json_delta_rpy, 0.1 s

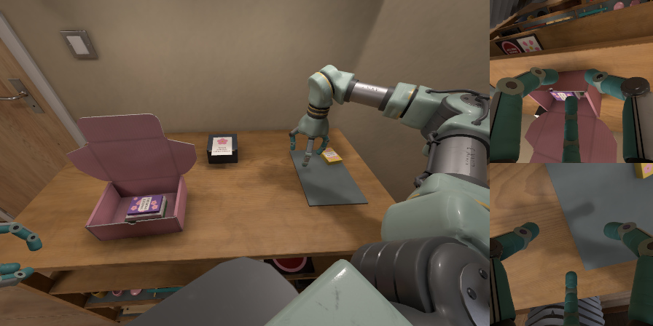R 413 -508 106, 0 1 -100, -98 -20 0, 87, tips 0 -51 147, 45 26 146, -45 25 146. L 442 227 151, 3 -42 -91, 28 87 -40, 38, tips 0 27 147, 23 -13 146, -23 -14 147. Base. Head -33 42. Camera 95 -47 530, 62 -41 -67, -55 -84 0

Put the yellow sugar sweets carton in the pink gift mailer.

{"right": {"position": {"x": -0.4, "y": -23.1, "z": -0.8}, "rotation": {"roll": -0.2, "pitch": -0.4, "yaw": 4.0}}}
